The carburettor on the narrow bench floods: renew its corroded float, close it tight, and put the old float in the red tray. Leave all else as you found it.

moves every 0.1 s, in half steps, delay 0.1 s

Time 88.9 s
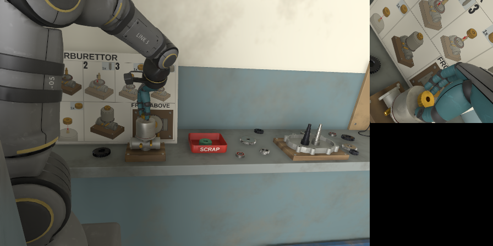C522 R479559418500600499461501592031t512517605i520561605m505561605e465490328

R503500500501356502500e614570583
R504500499500358500500
R503500500500358500500
R503500500500358500500
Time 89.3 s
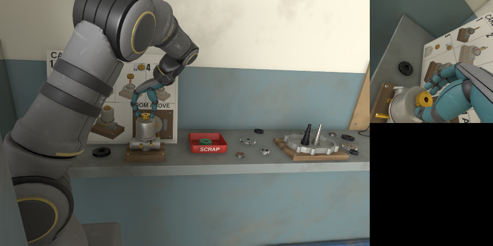C522 R479559419500600500403500524031t512517605i520561605m505561605e484500341

R501500502498362501500
R500500500498396501500
R500500500497440500500
hold
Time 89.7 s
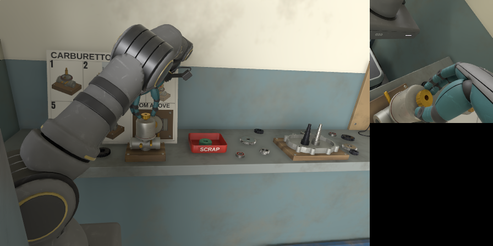C522 R479559419500600501414500450031t512517605i520561605m505561605e488513358

hold
hold
R498498501500500500500
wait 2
R500500500500502500500t500505500i500495500m500495500
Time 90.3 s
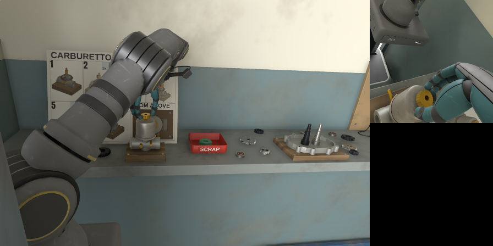C522 R479559419500600500419500441031t512517605i520561605m505561605e487515360

R500500500500504500500t500510500i500490500m500490500
R500500500500508500500t500503500i500498500m500499500
R500500500500512500500t501508498i500497499m500497499
R500502500500524500500t502515495i499494497m500495497
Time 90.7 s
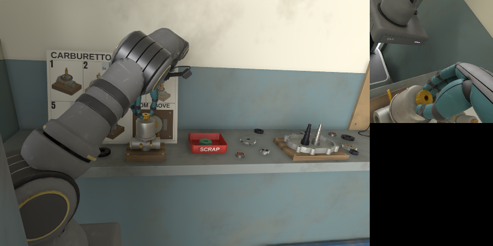C522 R479559419500600500418500443023t512521605i520557606m505557606e487515360

R500502500500542500500i499493498
R499500498500576500500t501511497i499495499m500496498
R499500498500610500500
R499498498500632500500t502511497
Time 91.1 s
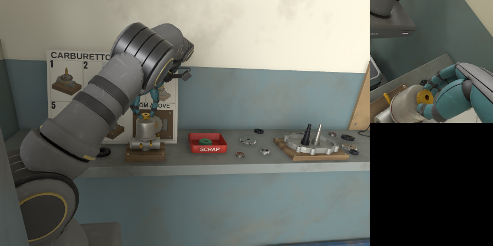C522 R479559419500600500405500468020t512523604i520556605m506555604e488511355

R497498500500642500500t502513497i499494499
R498500501500644500500t503515496i499494498m499495498
R498500501500644500500t503517495i499493498m499494498
R498500501500644500500t504517495
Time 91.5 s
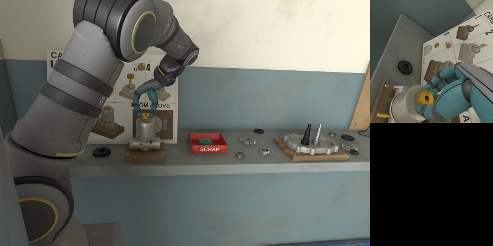C522 R479559419500600499411501546020t511522604i520555605m505555604e482498339

R498500501502644499500
R498500501502644499500
R498500501502644499500
R498500501502636499500e395496466
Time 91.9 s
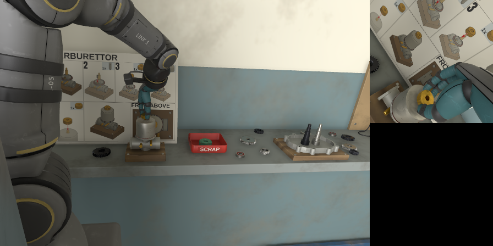C522 R480560419500600499463501593020t511523604i520555605m505555604e463490327

R498498501502628499500
R497496502502626499500
R497496502502632499500e359538543
R500498503500640497500
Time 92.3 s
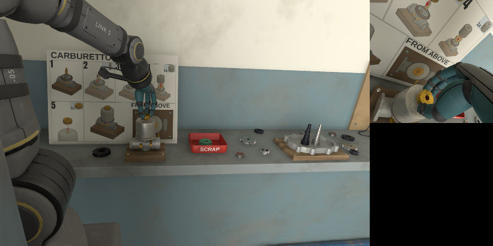C522 R479559418499600500546501589020t512524604i520556605m505556605e446490323

R500502503498644497500
R500504503499644498500
R500502503499644498500
R500502503499644498500
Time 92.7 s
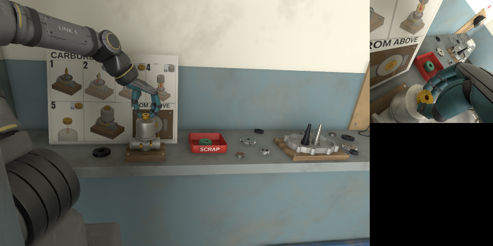C522 R479559418500600501596500528020t512524604i520556605m505555605e421502336

R500502503497644500500
R500502503497644500500
R498500501498644501500
R500500500498616501500
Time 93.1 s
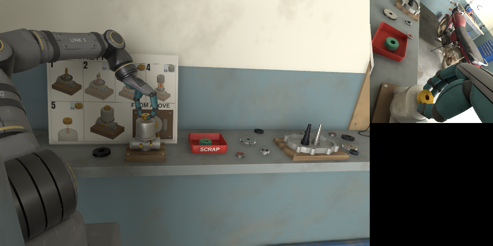C522 R479560419500600501586500449019t512524604i520556605m505555605e418518357

R500500500498572501500
hold
hold
hold
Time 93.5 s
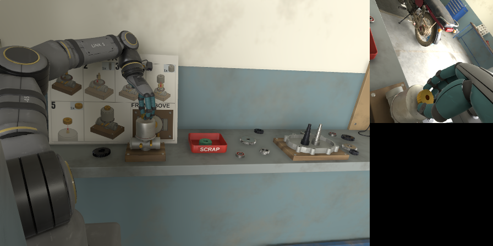C522 R479560419501600501558500418019t512524604i520556605m505555605e427524369

Ri498491497
Rt502511497i499494498m500496498
Rt501503500i500498500m500499500
R498496501498494501500t500499500i500501500m500501500
R498496501498476501500t500499500i500502500m500502500
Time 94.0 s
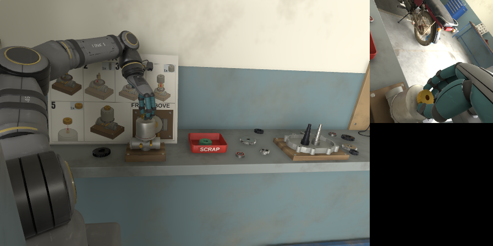C522 R479560419500600500557500418020t512523604i520556605m505555604e428524369

R498496501500450500500t500499500i500502500m500502500
R500498500500412500500t500498500i500502500m500502500
R500498500500384500500t500497500i500503500m500503500e438442404
R499498498500364500500m500503500
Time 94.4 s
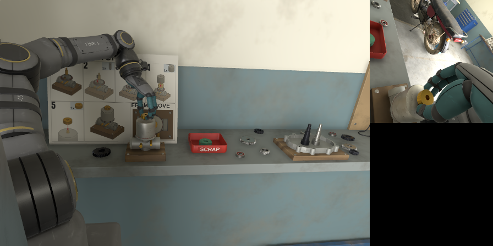C522 R479559419500600500575500433025t512521604i520558605m505558605e423522364

R499498498500358500500m500501500
R500500500499354498500t500498500m500501500
R500500500499354498500m501500500
R501500502500354497500
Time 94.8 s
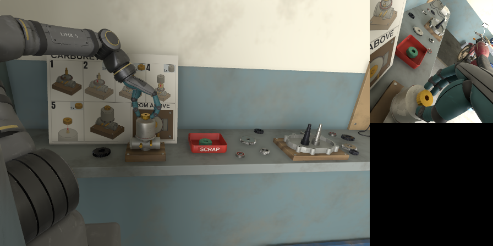C522 R479559419499600500600501505030t512519604i520561605m505560605e417509345

R501500502502356499500
R501502502500362500500t501500500
R501506502500368500500
R501510502500372500500
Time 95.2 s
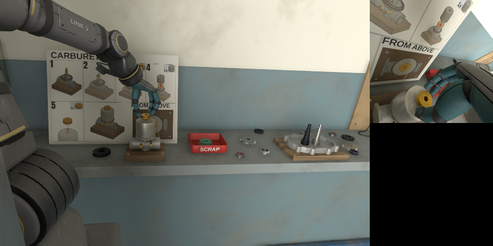C522 R479558418500600500564500577031t512518604i520561605m506561605e436492326

R501510502500374500500
R501504502500372500500
R502500503502364499500
R502498503503358500500m500501500
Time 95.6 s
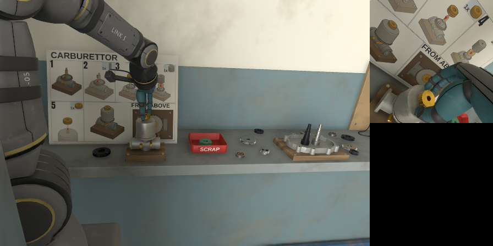C522 R479560418499600499506501600031t513518604i520561605m506561605e455489324

R502498503503354500500
R503498500503354500500
R503500500501356502500
R503500500501356502500
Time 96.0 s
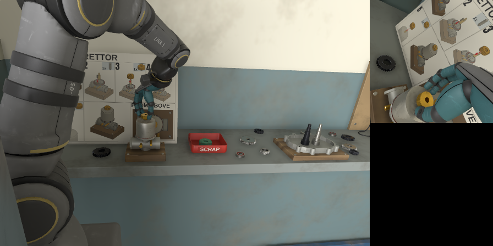C522 R479559419500600500425501566031t513518604i520561605m506561605e473493333

R503500500500356500500
R503502500500356500500
R502502499500358500500
R502502499497382500500
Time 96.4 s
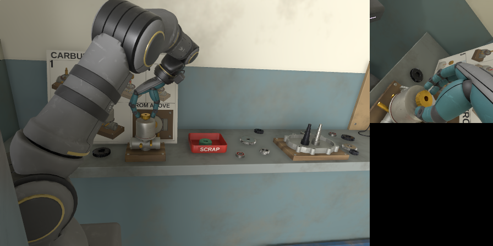C522 R479559419500600501400500500031t513518604i520561605m506561605e486505349

R500500500497426500500
hold
hold
hold
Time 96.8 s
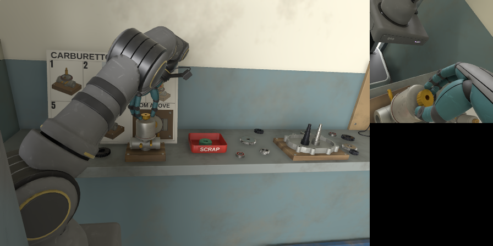C522 R479560419500600500418500442031t513518604i520561605m506561605e485514360

R500498500
Rt500502500i500498500m500498500
R500498500500502500500t500508500i500492500m500492500
R500500500500504500500t500511500i500489500m500489500
R500500500500508500500t500502500i500498500m500499500
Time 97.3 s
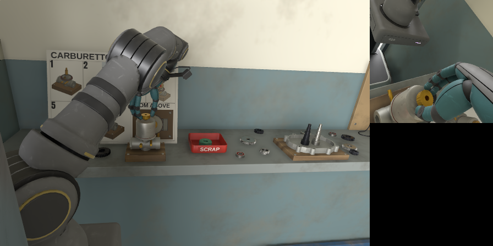C522 R479560419500600500419500441026t513520604i520558605m506559605e485514360

R500500500500512500500t501506498i499500499m500501499
R501502502500526500500t501513496i498497498m499498498
R500502500500542500500t502517495i499494498m499494498
R498500501502576499500t502515495i499493498
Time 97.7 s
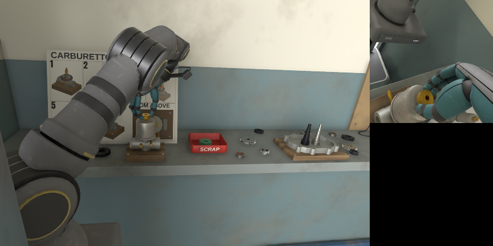C522 R479560419500600500417500445022t513522604i520556605m506557605e486513359

R497500500502608499500t502516496i499491498m500493498e503438417
R497498500500632500500t502516495
R497498500501642502500
R498500501501644502500
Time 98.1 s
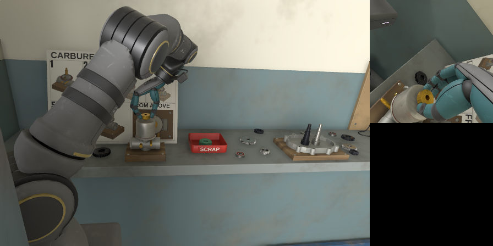C522 R480560419501600500401501486020t513523604i520555605m505555604e486504348

R498500501500644500500
R498500501500644500500
R498500501500644500500
R498500501502642499500
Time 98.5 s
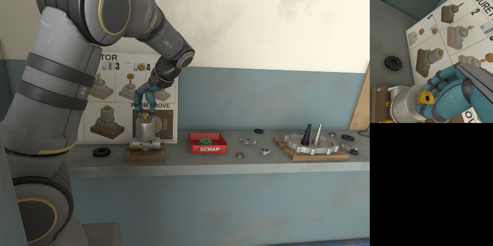C522 R479560419500600499429501571020t512523604i520554605m505555604e472492333

R498500501502638499500
R500498503502634499500e406496463
R500498503502628499500e404504484
R500496503502630499500
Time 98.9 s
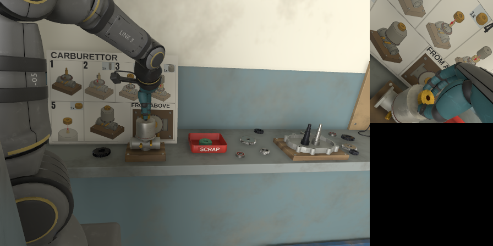C522 R479560418500600499502501600019t511523604i520555605m505556605e455489323

R500496503500634497500e356536542
R500498503499640498500
R500500503499644498500
R501502502500646500500
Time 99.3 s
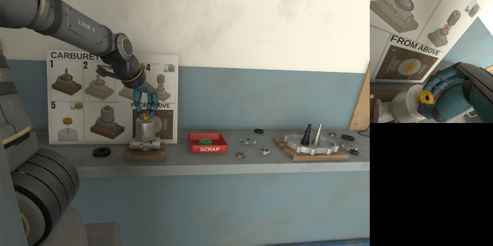C522 R479559418500600500562500579020t512524604i520555605m505556605e433493328

R501502502502646499500
R501500502502644499500
R501500502499644498500
R500500500500644500500t504516495i498491497
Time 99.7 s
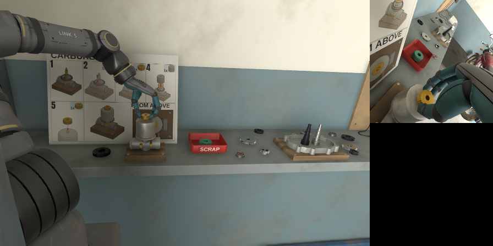C522 R479560419500600501600500497020t512524604i520555605m505556605e417510347

R500500500498644501500e573564615
R500498500498614501500
R500498500498570501500
hold
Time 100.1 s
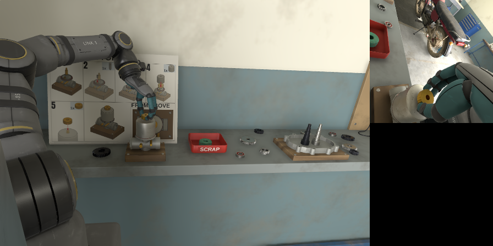C522 R479560419500600500568500427019t513524604i520556605m505556605e425522366

hold
hold
hold
Rt501511497i499493498m500495498
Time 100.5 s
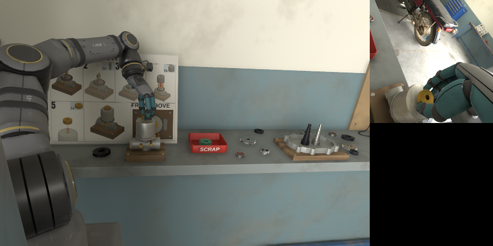C522 R479560419500600500558500418020t513524604i520556605m505556605e428523369

R500496500500496500500t500503500i500498500m500499500
R500496500500480500500t500499500i500501500m500501500
R500496500500454500500t500499500i500501500m500501500
R500498500500418500500t500498500i500502500m500502500
R500498500500386500500t500498500i500502500m500502500
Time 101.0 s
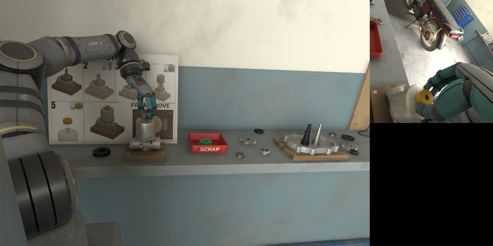C522 R479560419500600500569500428023t514522604i520558606m505557605e426522367

R500498500500366500500t500497500i500503500m500503500e451426385
R502498499500358500500
R503500500500356500500i500501500
R503502500502356499500t500499500
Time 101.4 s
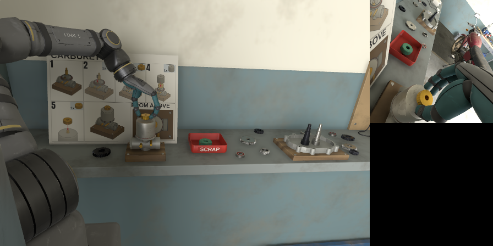C522 R479559419500600500599500483029t513519604i520561606m505560605e418512350

R503502500502356499500t500499500
R500500500502356499500t499499500
R500502500500362500500
R501508502500370500500
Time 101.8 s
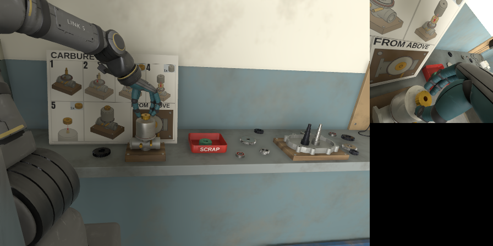C522 R479558418500600500572500569030t513518604i520561606m505561605e430495330

R501510502500378500500t500499500
R502510503500380500500
R501504502500378500500
R502500503502370499500
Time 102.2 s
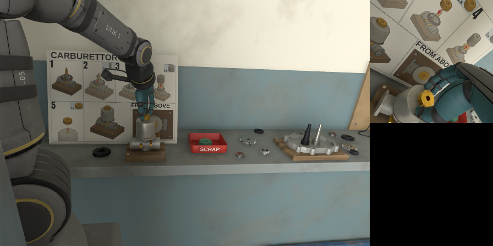C522 R479560418499600499511501599031t513518604i520561606m505561605e451489322

R502498503503362500500
R502498503503356500500
R501498502503354500500
R501498502503354500500
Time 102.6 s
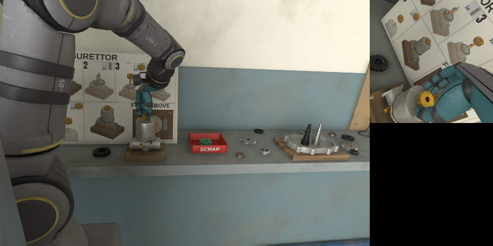C522 R479560419500600499438501578031t513518604i520561606m505561605e467491330

R503500500501356502500
R503500500500356500500
R503502500500356500500
R502502499500356500500
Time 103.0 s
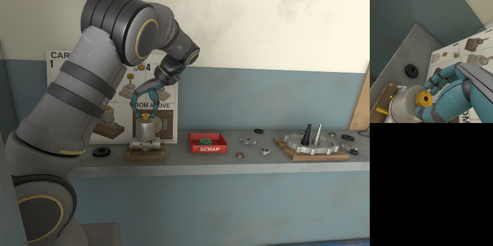C522 R479560419500600500400500506031t513517604i520561606m505561605e483500344

R502500499498372501500
R500500500497412500500
R500498500
hold
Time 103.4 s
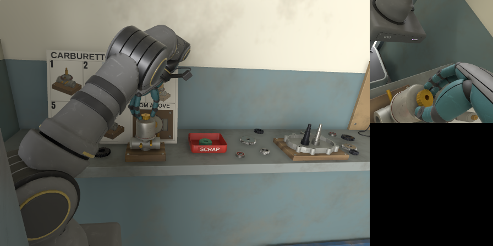C522 R479560419500600500418500443031t513517604i520561606m505561605e485513359

hold
hold
R500500500500502500500t500501500i500498500m500499500
R500500500500504500500t500506500i500492500m500494500
R500500500500508500500t500512500i500489500m500489500
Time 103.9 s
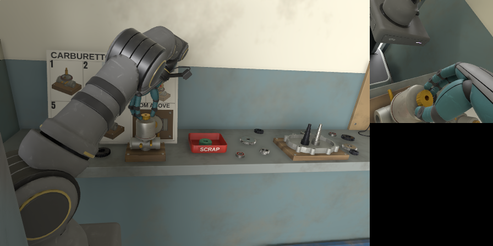C522 R479560419500600500419500441030t513518604i520560606m505560605e485514360

R500500500500512500500i500494500m500492500
R500500500500526500500t500501500i499497499m500500499
R500502500500544500500t501507498i498495498m500498498
R500502500500576500500t502514495i498492497m500494497
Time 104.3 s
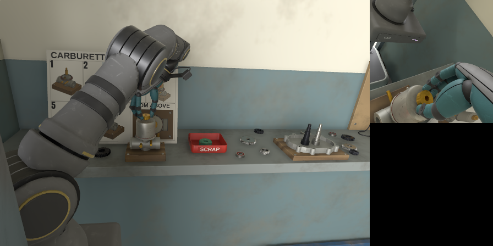C522 R479560419500600500414500449022t512521605i521555606m505556605e485513359

R500500500500608500500t502516495i498491497
R498500501500630500500t502512496i499492498m500495498
R498500501500642500500t502512497
R500500503500644500500t503514496
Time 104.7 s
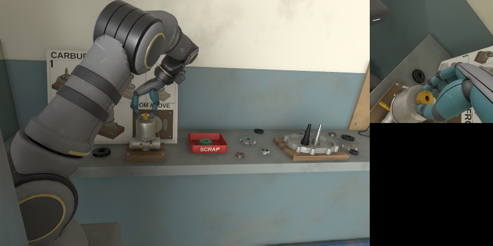C522 R479560419501600500400501506020t512522604i520554605m505554605e485504348

R501500502502644499500t503516496
R500500500502644499500t503518495i498492498m500494498
R500500500502644499500i498491497
R500500500500640500500
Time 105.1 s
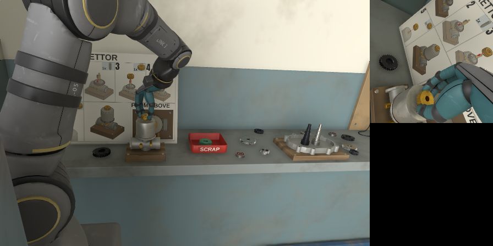C522 R479560419501600499437501578019t511522604i520553606m505554605e471492333

R500500500500634500500t504518495
R500500500502628499500
R498500501502620499500e424500478
R498498501502618499500t504516495m499492497
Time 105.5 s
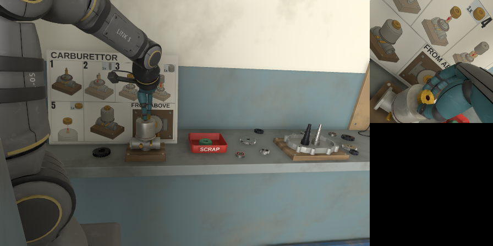C522 R480560418500600499509501600019t512523604i521555606m506555605e456489323

R500498503500620497500e399518527
R500498503500626497500
R500500503500634497500
R500500503499640498500
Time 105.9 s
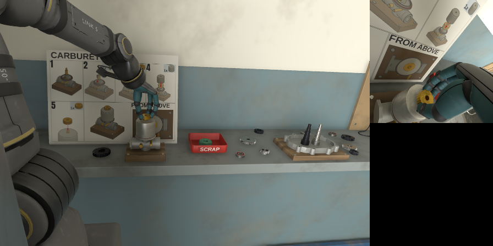C522 R479560418499600500570500571019t513523604i521555606m505555605e440491325

R500502503499644498500
R500502503499644498500
R498502501500644500500
R498500501500644500500
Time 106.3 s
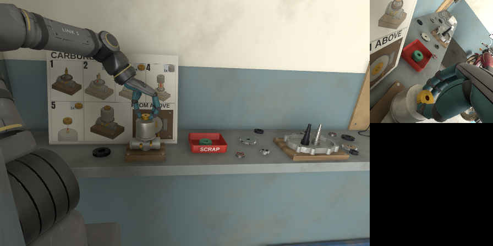C522 R479560419500600500600500497019t513523604i521555606m505555605e421504343

R498500501498644501500
R498500501498632501500
R498500501498592501500
hold
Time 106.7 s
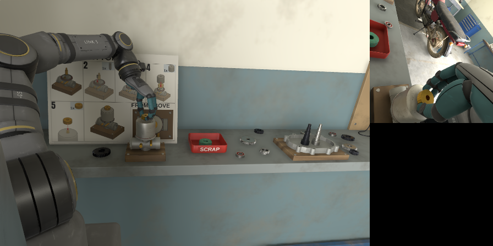C522 R480560419501600500568500427019t513523604i521555606m505555605e425519363

hold
R498498501501504502500
hold
hold
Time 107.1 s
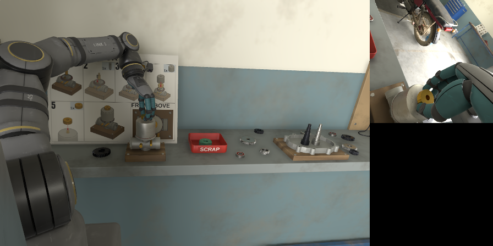C522 R479560419500600500557500418019t513523604i521555606m505554605e429522368

Rm500494498
Rt501508498i499495499m500497499
R498496501500494500500t500499500i500501500m500500501
R498496501500476500500m500501500
R498496501500452500500t500499500i500502500m500502500
R498496501503416500500t500498500i500502500m500502500e451454434
